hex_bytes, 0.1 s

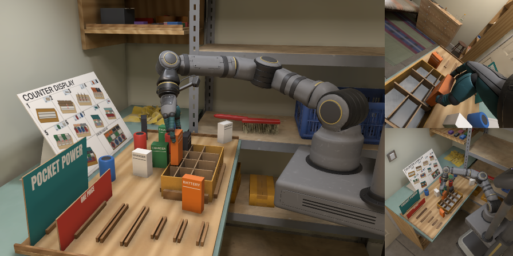R -43 308 849, 21 98 -4, -21 0 -98, 31, tips 12 9 104, 12 68 105, 6 38 53. Base. Camera 461, 0 32 95, 100 -1 0

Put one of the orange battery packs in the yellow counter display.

7E2801876800800800CEF800800800800800800800800800800800800
